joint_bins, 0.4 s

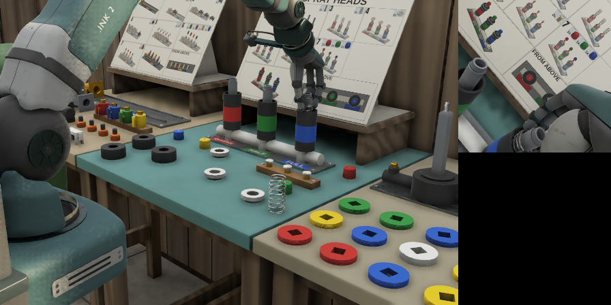R joints 6 32 85 23 -3, 722 -60 140, 3 -4 -100, 100 -7 3, 26, tips 15 24 124, 24 65 125, 7 65 126. Torso joints 526. Base. Camera -337 -580 413, 78 53 -32, 57 -82 1

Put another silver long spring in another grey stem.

128 125 125 133 128 130 128 113 129 128 144 129 128 144 129 128 128 128 128
